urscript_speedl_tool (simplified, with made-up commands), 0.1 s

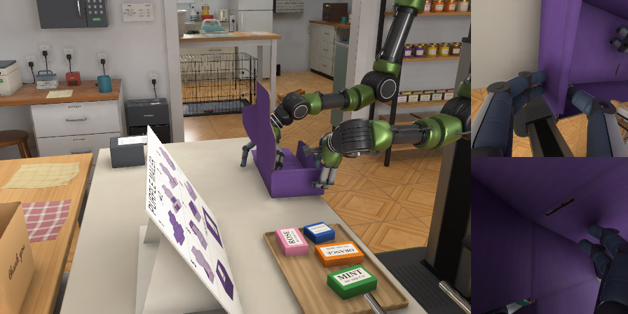R 70 522 1288, -29 78 -56, 88 -2 -48, 93, tips 0 -54 145, 12 61 144, -12 51 146. L 228 497 1109, -22 91 35, -12 -38 92, 13, tips 0 17 142, 12 -12 144, -12 -14 144. Base. Camera 545, 0 36 93, 100 1 0

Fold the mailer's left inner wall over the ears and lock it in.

right: speedl(in_tool([0.000, 0.000, 0.000, 0.00, 0.00, 0.00]), a=5)
right: rq_move(97)
right: set_thumb([0.000, 0.000, 0.000])
right: set_index([0.000, 0.000, 0.000])
right: set_middle([0.000, 0.000, 0.000])
left: speedl(in_tool([0.003, 0.002, -0.010, 0.00, 0.00, 0.00]), a=5)
left: rq_move(255)
left: set_thumb([0.000, 0.000, 0.000])
left: set_index([0.000, 0.000, 0.000])
left: set_middle([0.000, 0.000, 0.000])
set_base([0.000, 0.000, 0.00])
